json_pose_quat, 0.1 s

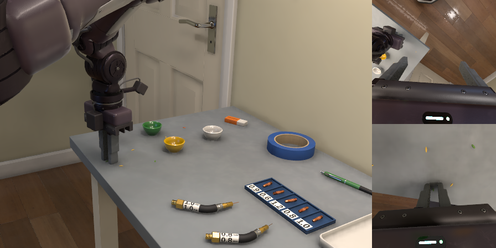R 525 -61 12, 0 0 -100, -31 -95 0, 15. L 529 124 293, 0 0 -100, 0 100 0, 110. Camera -202 -575 452, 84 38 -38, 42 -91 3
{"right": {"position": [0.525, -0.061, 0.012], "rotation": [0.000, 0.987, -0.159, 0.000], "gripper": 0.015}, "left": {"position": [0.529, 0.124, 0.293], "rotation": [0.001, 0.000, -1.000, -0.001], "gripper": 0.110}}

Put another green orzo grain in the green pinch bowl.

{"right": {"position": [0.525, -0.060, 0.010], "rotation": [0.000, 0.987, -0.158, 0.000], "gripper": 0.000}}
